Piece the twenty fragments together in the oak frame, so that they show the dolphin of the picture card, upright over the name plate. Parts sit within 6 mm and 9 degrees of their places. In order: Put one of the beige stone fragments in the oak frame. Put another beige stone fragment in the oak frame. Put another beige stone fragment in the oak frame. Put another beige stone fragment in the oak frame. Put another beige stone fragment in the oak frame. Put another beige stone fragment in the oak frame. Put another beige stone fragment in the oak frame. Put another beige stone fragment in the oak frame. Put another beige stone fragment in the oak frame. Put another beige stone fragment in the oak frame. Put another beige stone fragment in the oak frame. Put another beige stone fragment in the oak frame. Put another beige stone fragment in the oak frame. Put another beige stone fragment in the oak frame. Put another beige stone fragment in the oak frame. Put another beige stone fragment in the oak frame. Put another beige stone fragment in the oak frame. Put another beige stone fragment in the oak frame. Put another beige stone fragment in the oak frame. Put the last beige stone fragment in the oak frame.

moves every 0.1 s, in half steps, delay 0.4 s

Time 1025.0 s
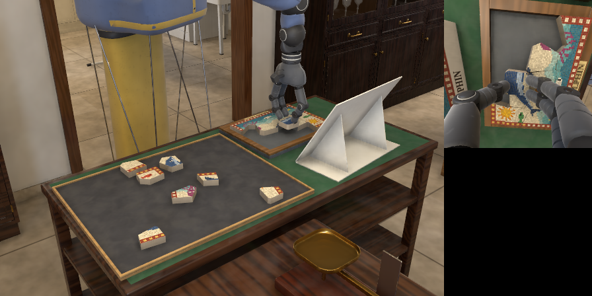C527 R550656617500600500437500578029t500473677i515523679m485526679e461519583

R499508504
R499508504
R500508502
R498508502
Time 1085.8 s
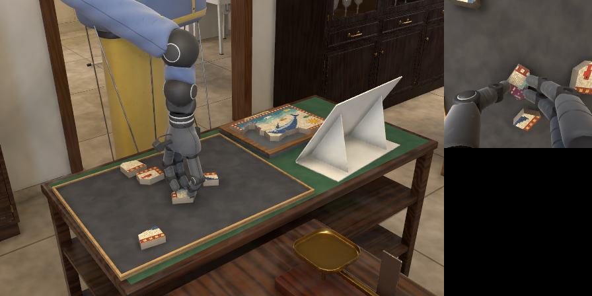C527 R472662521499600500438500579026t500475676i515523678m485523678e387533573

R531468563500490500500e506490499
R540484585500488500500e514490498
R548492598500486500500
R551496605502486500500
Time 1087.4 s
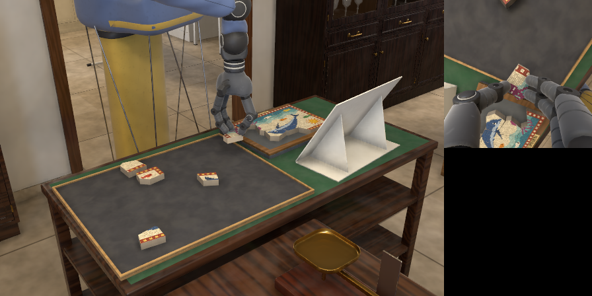C527 R508652590500600499415501552026t500475676i515523679m485523678e410527571

R521510548502494498500
R513508532502496498500
R507504519
R502500510500498500500
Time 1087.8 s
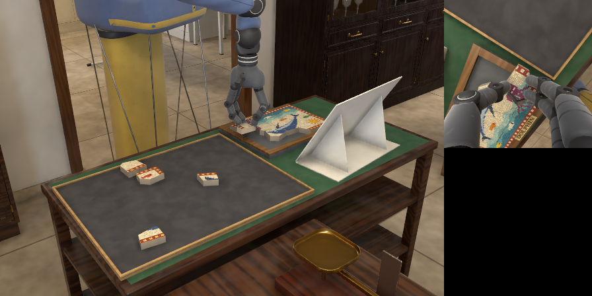C527 R517654607499600499410500544026t500475676i515523679m485523678e425530572

hold
R500496502
hold
hold
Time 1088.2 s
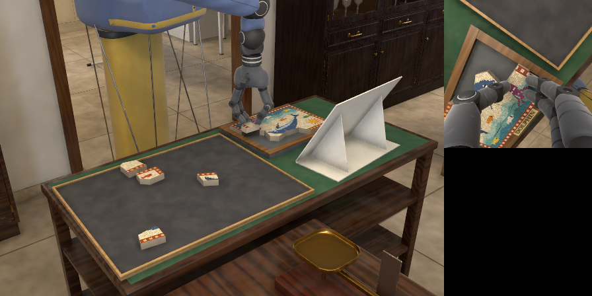C527 R520656612500600500409500542026t500475676i515523679m485523678e428531573

hold
R500498502
R500500502
R500504502
R500504502
R500504502
R500504502
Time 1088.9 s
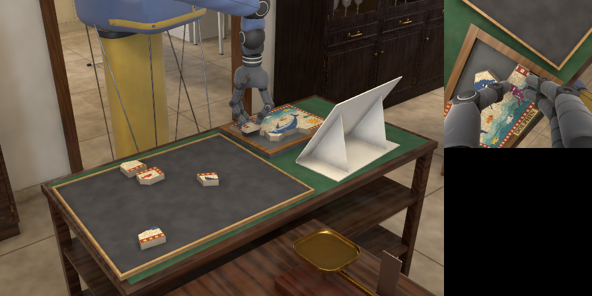C527 R520657612500600500409500541026t500475676i515523679m485523678e428531573

R499504504
R499502508500502500500
R500500510
R500500512
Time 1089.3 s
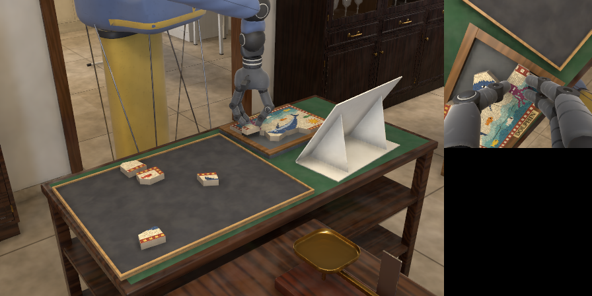C527 R520658612500600500409500541026t500475676i515523679m485523678e428532573

R500502510500502500500
R499504506
R499506504
R500504502
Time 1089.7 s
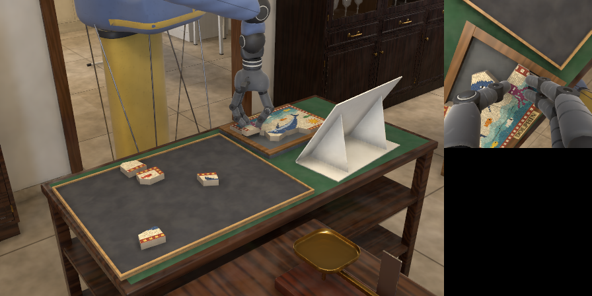C527 R520659613500600500409500542026t500475676i515523679m485523678e429533573

R500500502
hold
R499498504t500511496i500491497m500491497
Rt500505498i500496498m500497498
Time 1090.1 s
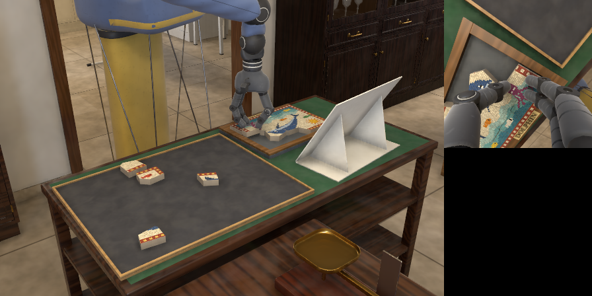C527 R520661614500600500410500543026t500475676i515523679m485523678e430534573

Rt500499499i500502499m500502499
Rt500496500i500505500m500505500
Ri500505500
R500496502
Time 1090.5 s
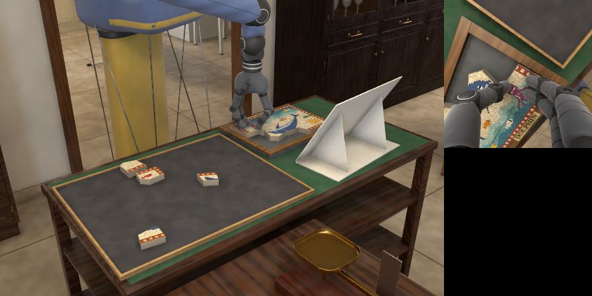C527 R520662614500600500410500543026t500475676i515523678m485523678e430534573

Ri500501500
hold
hold
R500488502t500498500i500502500m500502500
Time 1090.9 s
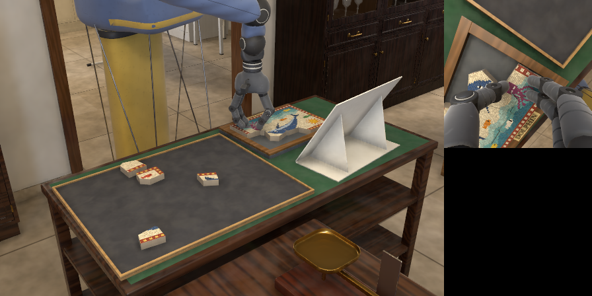C527 R520661614500600500410500543034t500471676i515528678m485528678e430534573

R498476500498498500500
R493468491498496500500
R487468480500492500500t500498500i500502500m500502500
R477474462500486500500
R468480445500482500500e447482492
R457488427500476500500
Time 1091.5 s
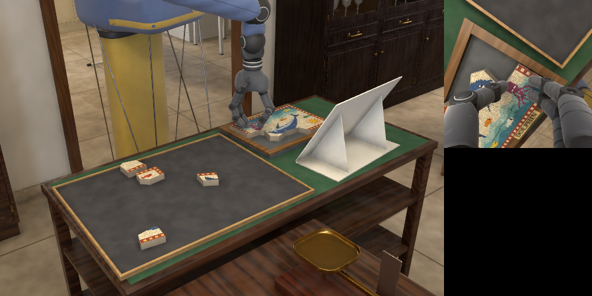C527 R520658613500600499409500542037t500469676i515529678m485529678e428532573

R451494412500470500500
R447498407500470502500
R448496405500470500500
R448496405500468500500e437494501
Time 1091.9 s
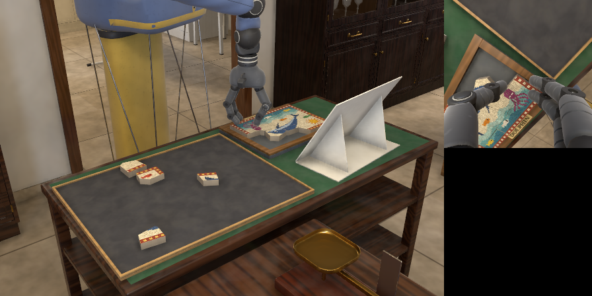C527 R514654603501600500405501531040t500468676i515531678m485531678e416529572

R447496407498468500500e441494501
R449496407498468500500e447496502
R449496409498470500500e451498503
R454494418498474500500e461498502
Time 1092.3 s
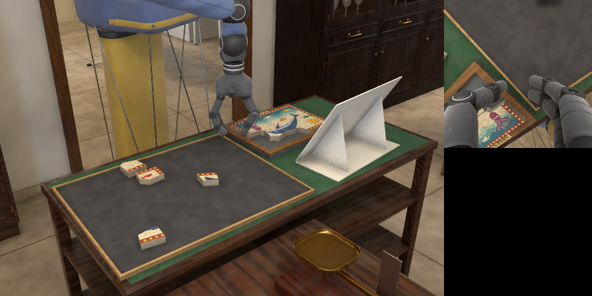C527 R502654582500600501400500508040t500468676i515531678m485531678e401528571

R461492427498476500500
R468494445498480500500
R475496462498486502500
R486492476498492500500
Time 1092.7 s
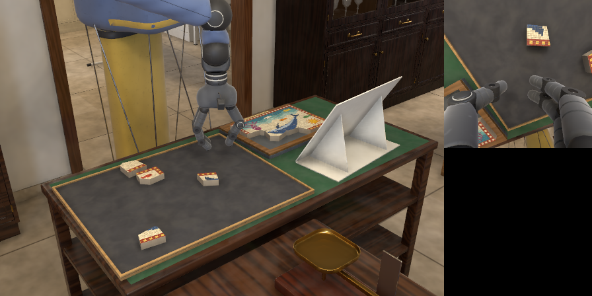C527 R490654562501600500401501485040t500468676i515531678m485531678e389527572

R492492485498496500500
hold
hold
R499498504500500500500
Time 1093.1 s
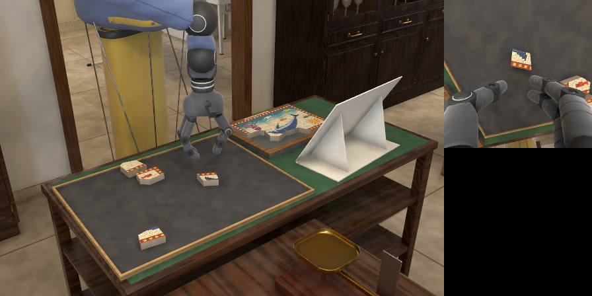C527 R484653550500600500404500472040t500468676i515531678m485531678e385526573

hold
R500498502t500502500i500498500m500498500e500516500
R503504496t500503499i500497499m500497499e506514499
R504512488500498500500t500502500i500498500m500498500e514510498
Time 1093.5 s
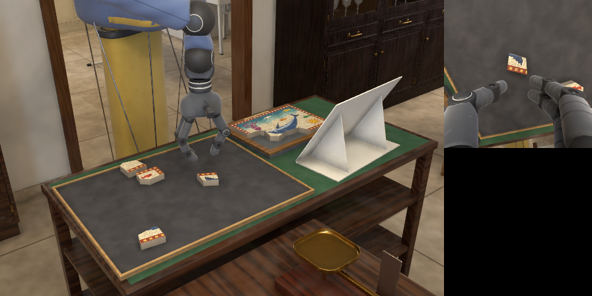C527 R483653549500600500404500471040t500468676i515531678m485531678e385526573

R509516479t500504499i500497499m500497499
R510524475500498500500t500499500i500501500m500501500
R510526477t500500501i500500501m500500501
R507524483498498500500t500499501i500500501m500501501
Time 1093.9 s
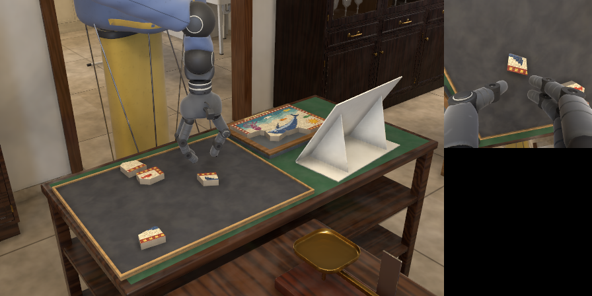C527 R483654548501600500405501470037t500470676i515529678m485529678e386528573

R501520492498498500500
R500516502
R499510504
R500504502
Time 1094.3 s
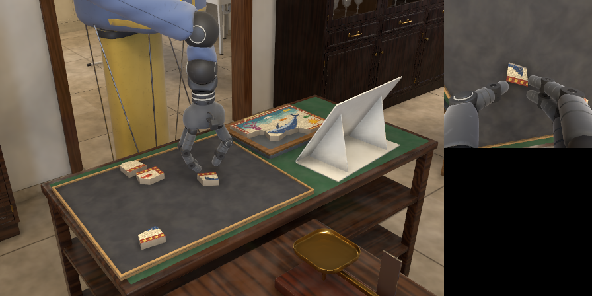C527 R485660542500600500405500469036t500470676i515529678m485529678e391530572

hold
hold
Rt500504500i500495500m500495500
Rt500505500i500494500m500494500
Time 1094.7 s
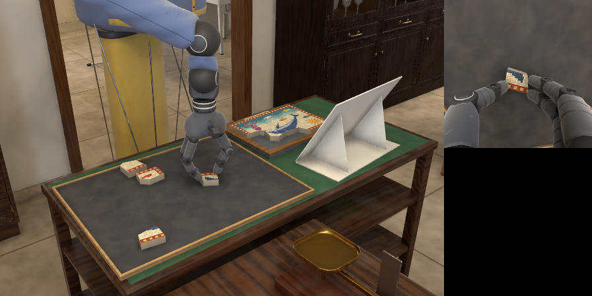C527 R485664542500600500405500468036t500470677i515528678m485529678e392531572

Rt500505500i500494500m500499500
Rt500506500i500494500
Rt500505500i500494500m500500499
Rt500505500i500494500
Rt500500499i500493499
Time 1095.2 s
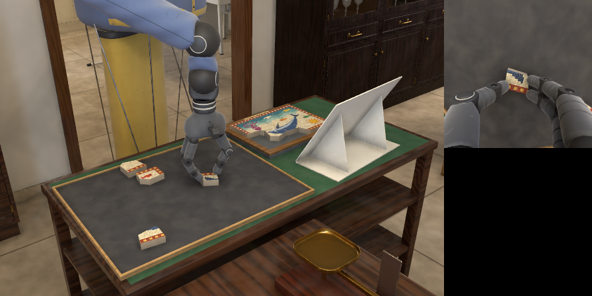C527 R486663541501600500405500468030t500473677i515524678m485527679e391531572

Ri500492499
Rt500503499i500496499
Rt500508498i500494498m500496499
Rt500513496i500491496m500493498
Rt500515495i500488496m500491498
hold
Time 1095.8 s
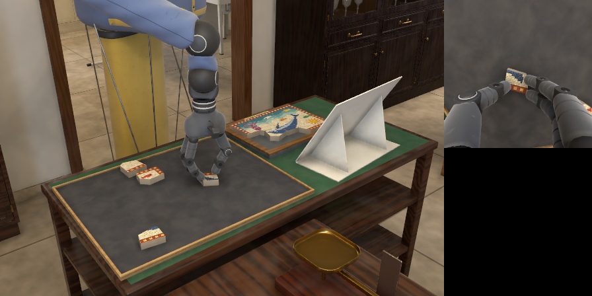C527 R485663541500600499405500468027t500474677i515520679m485527678e391531572

hold
R499486504
R501470506500502500500
R509454509500508500500
R516448517500516500500
R528456531500528500500
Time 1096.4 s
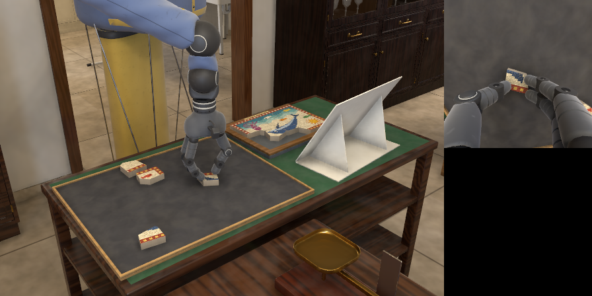C527 R485663541500600500405500468025t500475677i515521679m485526678e391531572

R538470540500540500500
R551484550500552500500
R560492560500562502500e557504497
R563498564500566502500e563506496
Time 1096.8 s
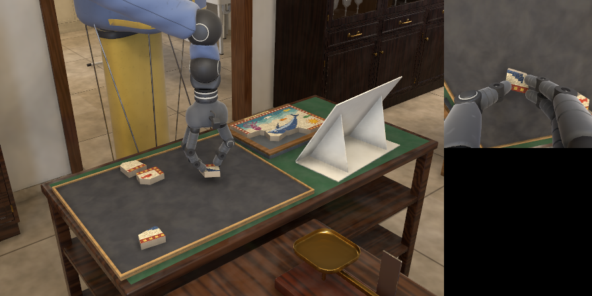C527 R488654544501600500403501477025t500476677i515521679m485526678e391529572

R565496565500566500500e561510497
R565496565500566500500
R563496562500566500500
R563496564500568498500
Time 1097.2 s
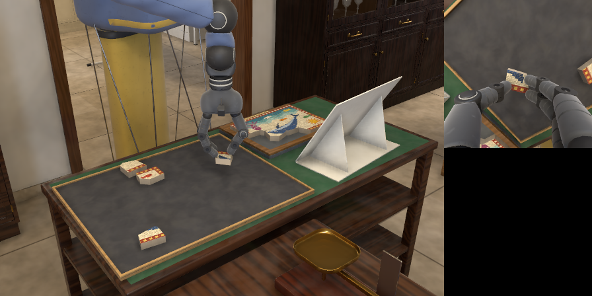C527 R500652554500600499402500518025t500476677i515521680m485526678e402529571

R563496564500568498500
R565496565500566500500e571498509
R563496564500566500500
R565494565500566500500e571496513
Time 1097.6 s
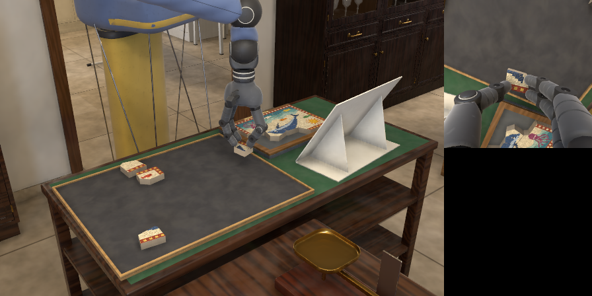C527 R514652567499600499423500564025t500476677i515521680m485526678e414532572

R561500564500568500500e577490514
R565494563500566500500e580478518
R565496563500566500500e580476520
R563498564500568500500e576490522
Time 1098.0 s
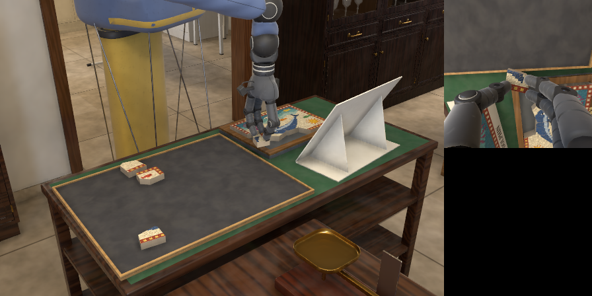C527 R529652581500600500464500593025t500476677i515521680m485526678e430532573

R563500562500566498500e568512520
R556506557500560500500e559526521
R549510550500552500500e559514521
R538514540500542500500e552500520
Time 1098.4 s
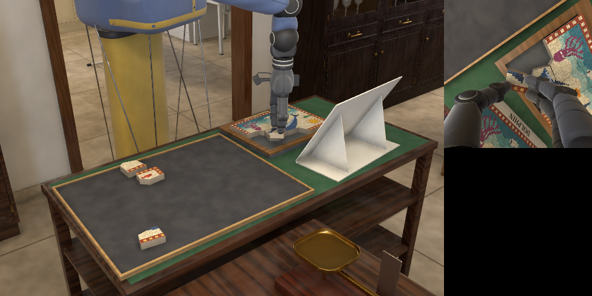C527 R544652593499600500514500599025t500476677i515521680m485526678e447527577

R528504529498530498500e534494513
R515508521500520498500e519510507
R510504514500510498500
R503502507500504500500
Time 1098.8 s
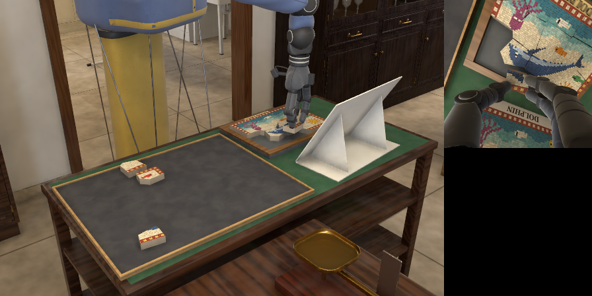C527 R556654604499600500554500584025t500476677i515521680m485526678e460529582

hold
hold
R500494502
hold
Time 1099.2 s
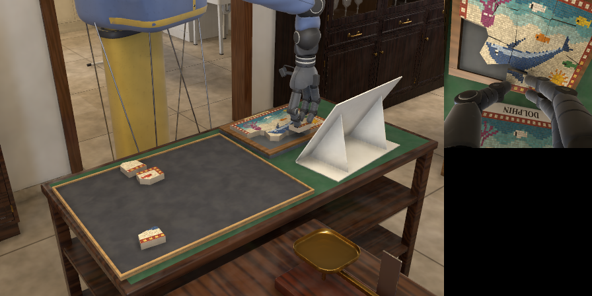C527 R560656608500600500564500577025t500476677i515521680m485526678e463530583

hold
R500498502
R502500502
R500502502
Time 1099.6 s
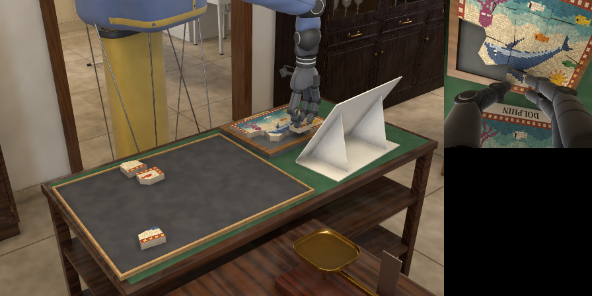C527 R560656608499600500565500576025t500476677i515521680m485526678e463530583

R500502502
R500504502
R499504504
R499504504
R499504506
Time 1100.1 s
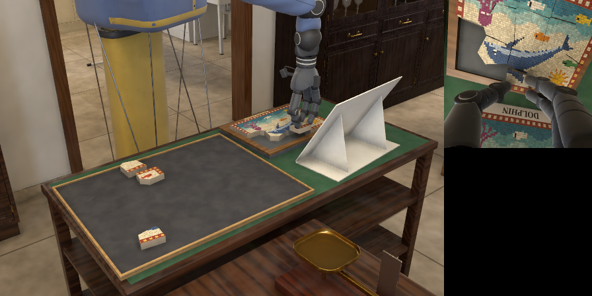C527 R560657608499600501564500576025t500476677i515521680m485526678e463530583

R499506506
R499506504
R497506504
R497504504
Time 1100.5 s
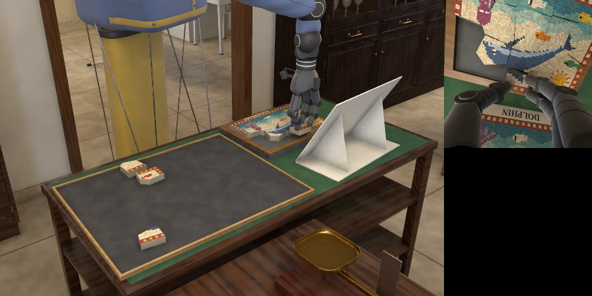C527 R560659608499600500565500576025t500476677i515521680m485526678e464531583

hold
R500498502
Rt500513496i500489496m500492498
Rt500506498i500495497m500495499
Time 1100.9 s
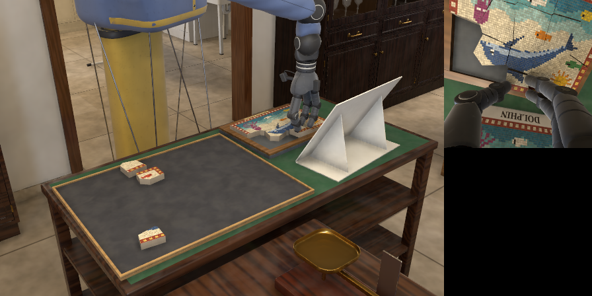C527 R560661608499600500564500576025t500476677i515521680m485526678e464533584

Rt500499499i500502498m500499499
Rt500496500i500505499m500500499
hold
Rt500497500i500504500m500501500
Rt500499500
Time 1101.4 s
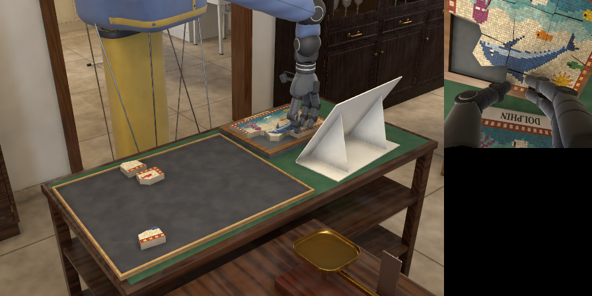C527 R560661608499600501564500576025t500476677i515522679m485526678e464533584

hold
hold
R500488502t500498500i500502500m500502501
R498478500
R491470493498502500500
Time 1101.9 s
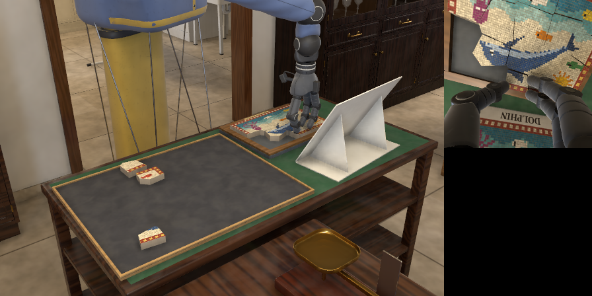C527 R560661608499600500564500576031t500472677i515526678m485526678e464533584

R483468481t500496500i500504500m500504500
R472472461500504500500t500495500i500505500m500505500
R460480443502506500500e453488479
R445488425500506500500e439488475
R437494411500508500500e429496473
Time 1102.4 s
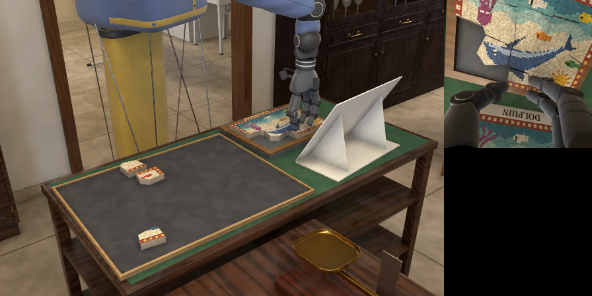C527 R559657606500600500565500576035t500470677i515528678m485528678e461530582

R432496405500508500500e425502474
R431498407500508500500e428502479
R433496407498508500500
R432498405498508502500
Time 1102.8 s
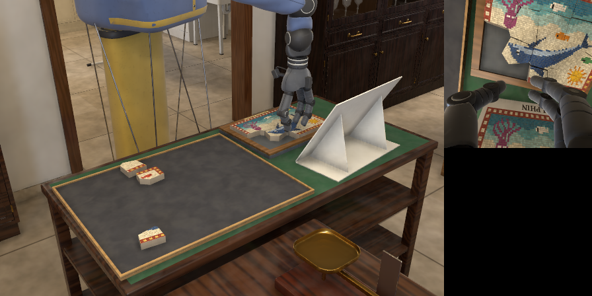C527 R548654592500600500568500573044t500466677i515533678m485532678e447527577

R433496407500508502500
R433496407500508500500
R432496405498508500500
R431496407498508500500
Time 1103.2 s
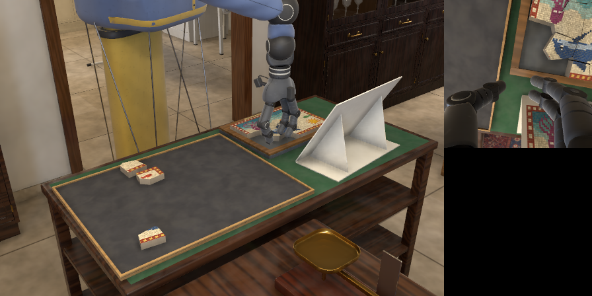C527 R533654572500600500572500569045t500465677i515533678m485532678e431527573

R433496407498508500500
R433496407498508502500e470492495
R432496405498510502500e478488499
R435494407498510500500
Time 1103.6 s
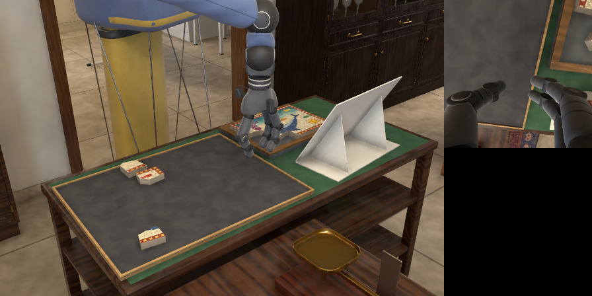C527 R518654551500600501577500564045t500465677i515533678m485532678e417528572

R430496404500508500500
R432496405500508500500
R433496407498508502500e500510498
R431496407498508502500e508506499
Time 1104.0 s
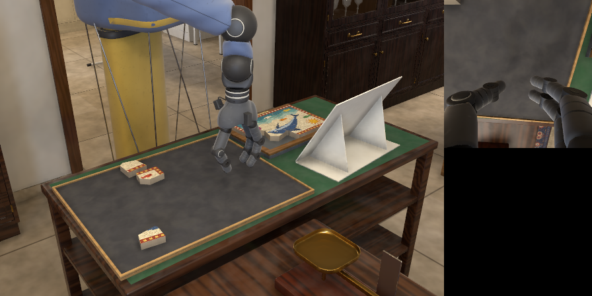C527 R502654530500600500581500559045t500465677i515533678m485532678e409527571

R433494407498508500500e514508500
R432494405498508500500
R433494407498508502500
R433498409496508501500
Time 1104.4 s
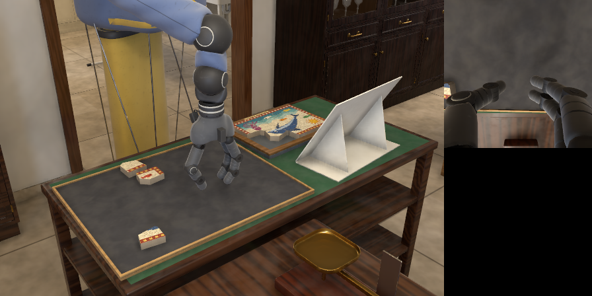C527 R487654509500600501584499554045t500465677i515533678m485532678e407528571

R442494418496508501500
R446492429498508502500
R460490445
R472490461498502502500
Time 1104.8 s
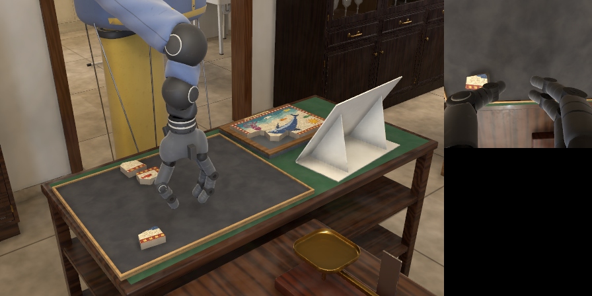C527 R471654488500600502587499549045t500465677i515533678m485532678e411531571

R483492479498502502500
R489494492
R492496501498502500500
hold
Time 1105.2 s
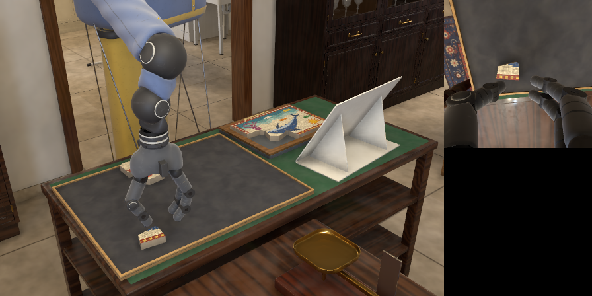C527 R460653473500600502589499545045t500465677i515533678m485532678e423536572

hold
hold
R493506517t500501500m500499500
R488514526t500504499i500497499m500496499
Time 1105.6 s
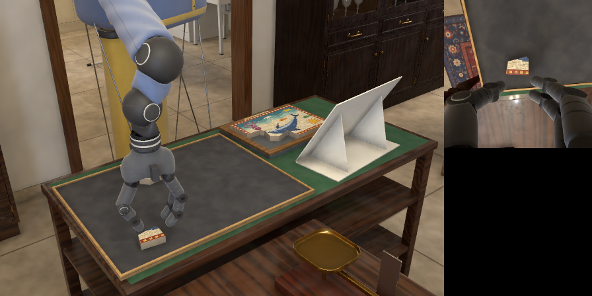C527 R458653470500600501590499544045t500465677i515533678m485532678e425538573

R481520533t500502500i500498500m500499500
R482522538500502500500t500504499i500497499m500496499
R485524534t500499500i500500501m500501500
R490524527t500499500
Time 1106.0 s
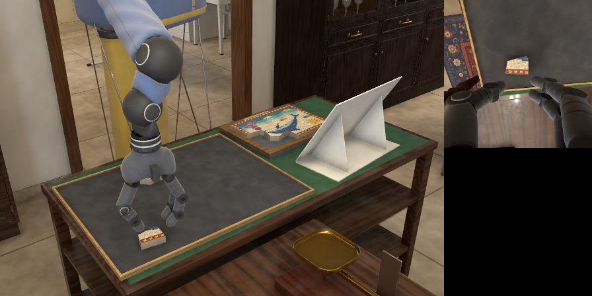C527 R458654471500600501590500544044t500466677i515533678m485532678e420537572

R494520515
R499516508
R499508504
R497504506
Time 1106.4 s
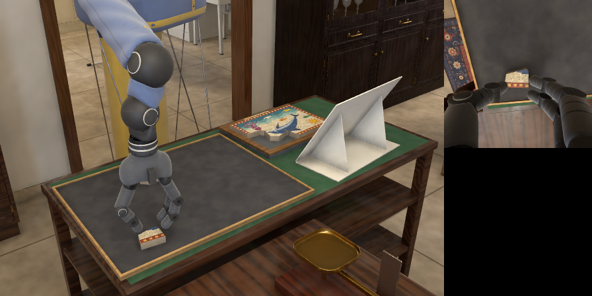C527 R455660477499600500590500543039t500468676i515531678m485530678e409537571

hold
hold
R499496504
Rt500504500i500494499m500495500
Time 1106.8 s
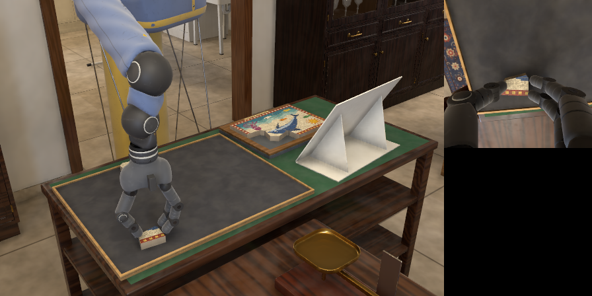C527 R455664478500600501590500543041t500468676i515532679m485531678e409539572

hold
Rt500504500
Rt500504500i500495500m500501500
Rt500504500
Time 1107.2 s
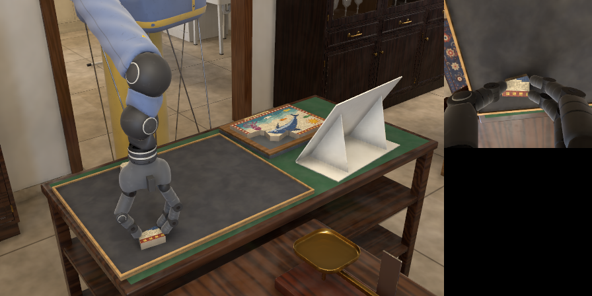C527 R455664478500600501590500543041t500468676i515531679m485531678e409539572

Rt500504500i500496500
Rt500501500i500495500
Rt500499500
Rt500503499i500498499m500498499
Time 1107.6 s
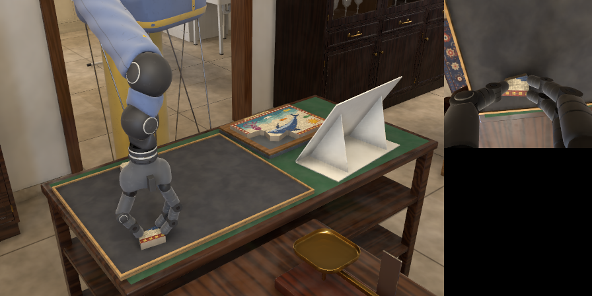C527 R455664478500600501590500543032t500472676i515525678m485529678e409539572

Rt500508498i500495498m500494499
Rt500513496i500492497m500491498
Rt500513496m500492498
hold
hold
